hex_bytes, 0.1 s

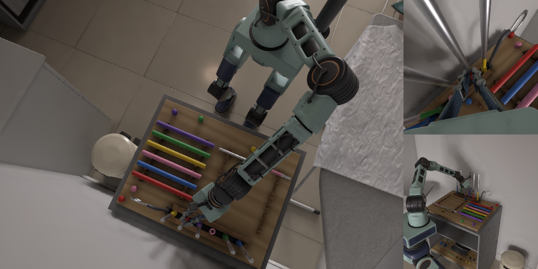R -57 973 -73, -52 76 -39, -60 0 80, 10. Base. Camera 1100, -1 97 22, 100 1 0

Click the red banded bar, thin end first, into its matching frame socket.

7FE7F97F97F68047FFD49800800800
